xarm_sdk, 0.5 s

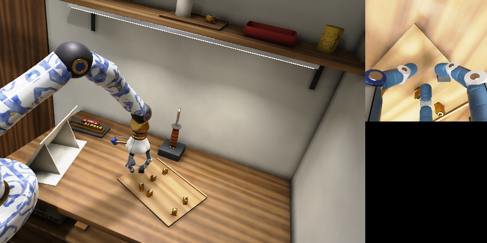R 556 -130 62, 1 0 -100, 99 16 1, 30, tips 0 -23 147, 20 11 146, -20 11 147. Base. Camera -107 -688 801, 75 43 -50, 57 -80 17
arm.set_servo_cartesian([556.5, -130.1, 62.3, 179.5, -0.1, 99.4])
arm.set_gripper_position(178)
arm.move_thumb(0.0, -23.1, 146.8)
arm.move_index(19.7, 11.4, 146.2)
arm.move_middle(-19.8, 11.1, 146.5)
base.move(0.0, 0.0, 0.0)

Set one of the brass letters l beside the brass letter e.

arm.set_servo_cartesian([529.3, -202.8, 52.1, 179.7, -0.3, 113.7])
arm.set_gripper_position(176)
arm.move_index(20.2, 11.9, 146.3)
arm.move_middle(-19.3, 11.4, 146.6)
base.move(0.0, 0.2, 0.0)
